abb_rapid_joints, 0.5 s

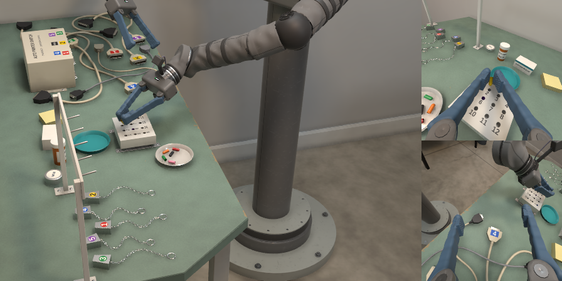R joints 26 72 -34 113 134 -68 110, 453 -241 147, 14 77 -62, 92 13 38, 124. L joints 78 6 -113 79 25 -75 -49, 722 -66 86, 92 -12 -36, -13 -99 1, 7. Camera 1866 1102 1128, -66 -50 -57, -62 79 3
T_ROB_R: MoveAbsJ [26.2,72.2,-34.4,113.2,133.9,-67.9,110.0], vmax, fine, tool0;
T_ROB_R: g_MoveTo 124.0;
T_ROB_L: MoveAbsJ [77.9,5.5,-113.4,78.6,24.7,-74.7,-48.8], vmax, fine, tool0;
T_ROB_L: g_MoveTo 6.8;

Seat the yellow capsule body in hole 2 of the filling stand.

T_ROB_R: MoveAbsJ [26.3,72.3,-34.4,113.2,133.8,-67.9,110.0], vmax, fine, tool0;
T_ROB_L: MoveAbsJ [67.3,2.7,-116.2,69.5,-1.0,-84.8,-30.3], vmax, fine, tool0;
T_ROB_L: g_MoveTo 8.0;
